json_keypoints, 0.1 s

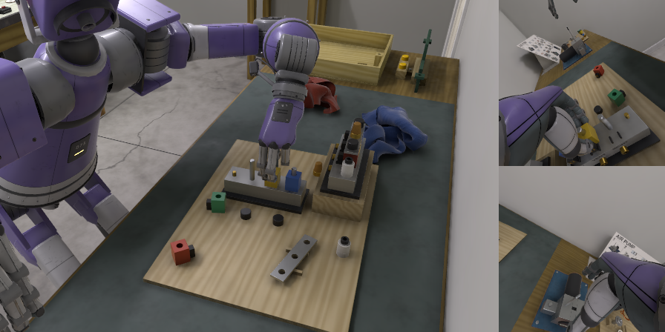R 416 -375 248, 0 0 -100, 100 0 0, 96, tips 15 -12 123, 21 106 124, 4 106 125, -13 107 122. L 438 139 83, 1 0 -100, -29 96 0, 26, tips 15 -25 124, 24 -66 126, 7 -66 126, -10 -42 56. Base. Camera 790 -486 603, -44 68 -58, 84 55 0
{"right": {"points": [416.5, -375.2, 367.6, 358.5, -375.2, 247.6, 474.5, -375.3, 247.6], "thumb": [14.9, -12.0, 123.1], "index": [21.1, 105.6, 124.2], "middle": [3.9, 106.3, 125.3], "ring": [-12.5, 106.7, 121.6]}, "left": {"points": [436.7, 138.8, 202.7, 431.0, 160.6, 82.6, 444.3, 116.5, 82.8], "thumb": [14.9, -25.0, 124.4], "index": [23.7, -65.7, 125.6], "middle": [6.6, -66.3, 125.6], "ring": [-9.9, -41.6, 55.8]}, "base": [0.0, 0.0, 0.000]}

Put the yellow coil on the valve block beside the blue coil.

{"left": {"points": [436.7, 138.8, 210.7, 430.0, 164.0, 90.6, 445.4, 113.1, 90.8], "thumb": [14.9, -20.0, 124.4], "index": [23.7, -71.7, 125.6], "middle": [6.6, -72.3, 125.6], "ring": [-9.9, -41.6, 57.8]}, "base": [-0.1, -0.1, 0.000]}
